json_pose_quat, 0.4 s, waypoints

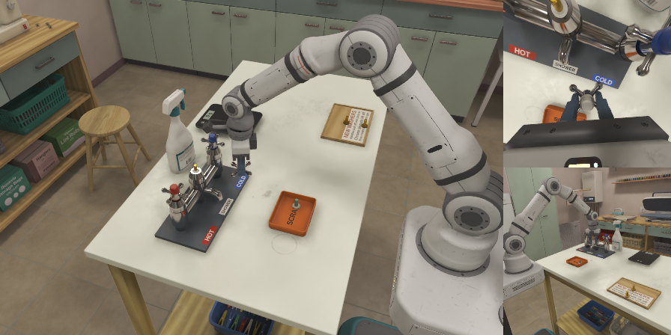R 640 -87 116, 1 0 -100, 41 -91 0, 31. Base. Camera 279 728 900, 28 -70 -66, -93 -36 -1
{"arm": {"position": [0.640, -0.087, 0.116], "rotation": [0.001, 0.978, 0.211, 0.003], "gripper": 0.031}, "base": [0.000, 0.000, 0.000]}

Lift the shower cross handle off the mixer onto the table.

{"arm": {"position": [0.592, -0.159, 0.066], "rotation": [-0.001, 0.995, 0.101, 0.004], "gripper": 0.017}, "base": [0.000, 0.000, 0.001]}
